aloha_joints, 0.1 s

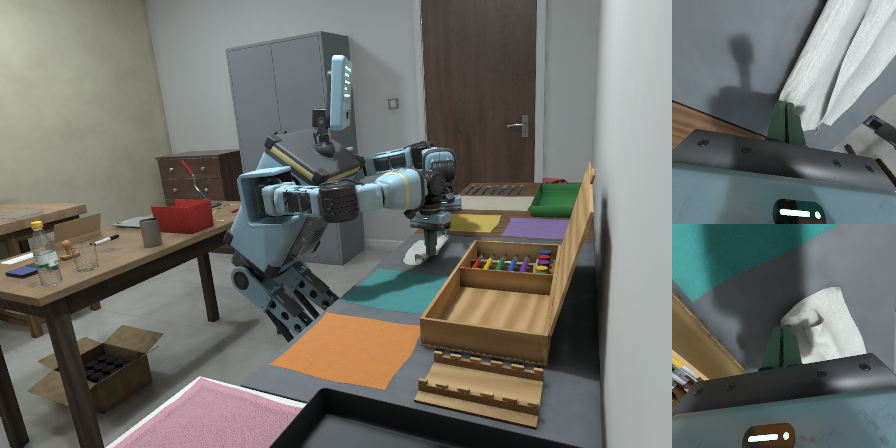R joints 129 29 -92 93 -87 91 -13, 553 -131 43, -1 -1 -100, -97 23 1, 2. L joints 133 23 -98 92 -83 85 -8, 544 83 43, 1 0 -100, -97 -25 -1, 2. Torso joints 276. Base. Camera 928 -1428 495, -46 85 -25, 89 45 -9
[2.324, 0.403, -1.702, 1.605, -1.450, 1.492, -0.134, 0.02, 2.249, 0.513, -1.604, 1.619, -1.511, 1.581, -0.233, 0.02, 0.276, 0.000, 0.000, 0.000]

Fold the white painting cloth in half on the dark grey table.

[2.329, 0.403, -1.702, 1.609, -1.452, 1.495, -0.130, 0.05, 2.253, 0.512, -1.602, 1.617, -1.507, 1.586, -0.233, 0.04, 0.276, 0.000, 0.000, 0.000]
